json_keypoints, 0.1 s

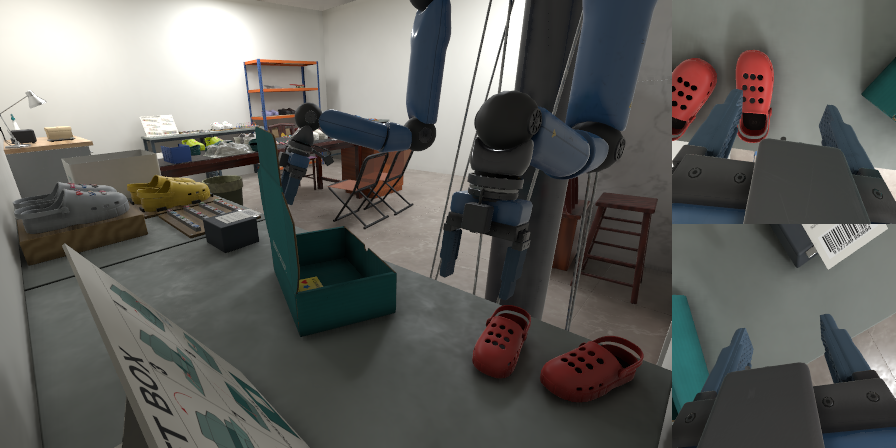R 476 -333 135, 37 -6 -93, -17 -99 0, 71. L 407 258 128, 15 2 -99, 25 -97 2, 80. Base. Camera 798 557 387, -44 -83 -34, -87 49 -4
{"right": {"points": [431.9, -325.3, 246.0, 483.8, -288.3, 134.6, 468.6, -377.5, 134.7]}, "left": {"points": [389.1, 256.1, 246.7, 419.8, 210.0, 129.1, 394.5, 306.8, 127.1]}, "base": [0.0, 0.0, 0.000]}

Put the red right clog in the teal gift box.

{"right": {"points": [431.5, -325.0, 246.1, 483.4, -288.0, 134.8, 468.1, -377.3, 134.8]}, "left": {"points": [365.8, 260.6, 236.5, 393.2, 216.9, 117.2, 357.1, 310.2, 116.7]}, "base": [0.1, 0.1, 0.000]}
